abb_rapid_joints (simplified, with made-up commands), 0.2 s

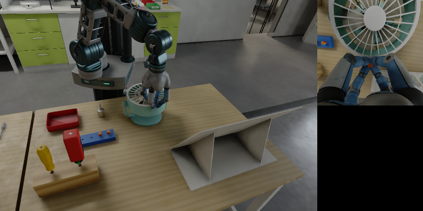R joints -13 -48 17 101 -1 62 -13, 406 369 158, 0 0 -100, 26 96 0, 7, tips 0 -12 156, 13 0 156, 0 14 157, -13 0 157. Torso joints 569. Base. Camera 1037 393 654, -78 -1 -62, -7 99 8
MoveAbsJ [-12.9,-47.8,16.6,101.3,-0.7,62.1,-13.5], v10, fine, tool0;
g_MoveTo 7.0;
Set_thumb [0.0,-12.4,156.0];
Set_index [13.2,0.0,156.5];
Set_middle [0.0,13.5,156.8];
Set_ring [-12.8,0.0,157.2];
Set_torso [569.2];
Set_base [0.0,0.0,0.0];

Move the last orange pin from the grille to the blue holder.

MoveAbsJ [-12.1,-48.8,16.8,100.4,-0.7,62.8,-22.9], v20, fine, tool0;
g_MoveTo 0.0;
Set_thumb [0.0,6.2,144.1];
Set_index [-17.6,0.0,134.4];
Set_middle [0.0,-18.0,134.5];
Set_ring [18.9,0.0,134.0];
Set_base [0.0,0.1,0.0];
